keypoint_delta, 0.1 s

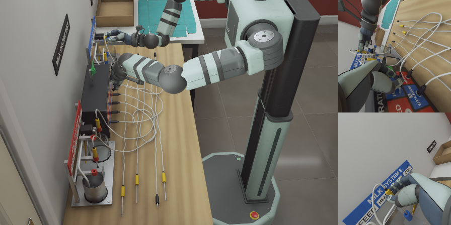R -275 837 1384, -87 1 -49, -49 -2 87, 8, tips 12 29 105, 20 49 106, 6 49 105, -8 36 46. L -220 938 1164, -33 94 -3, 11 1 -99, 0, tips 21 -35 102, 13 -52 106, 6 -37 53, -9 -31 50. Base. Camera 1039, 1 68 73, 100 -1 0

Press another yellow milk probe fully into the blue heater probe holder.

R501510500495499506503500492t501517494i498491496m499492496r500500500 L499500500500501501500501501t494489495i501511497m500500500r500500500 B500500500
